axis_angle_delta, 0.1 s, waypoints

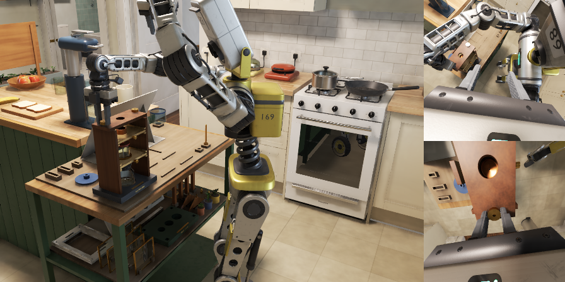R 520 58 328, 0 0 -100, -91 41 0, 27. L 284 121 656, -7 -57 -82, -99 13 0, 60. Base. Camera 130 1378 804, 0 -92 -38, -100 0 1

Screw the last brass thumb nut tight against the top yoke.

right position: 0.0 0.0 0.0; rotation: -0.06 -0.09 -0.99 0.5; gripper: 1.8
left position: 0.0 0.0 0.0; rotation: 0.71 0.19 -0.68 0.2
base: 0.0 0.0 0.0
